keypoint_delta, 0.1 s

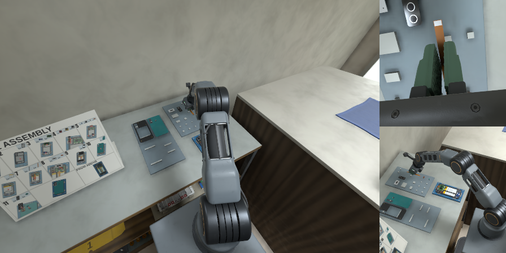R -4 621 745, -22 89 40, 88 0 48, 8. Base. Head -29 47. Camera 691, 0 73 68, 100 0 0

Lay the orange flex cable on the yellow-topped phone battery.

R522496452504500500496500496 B500500500
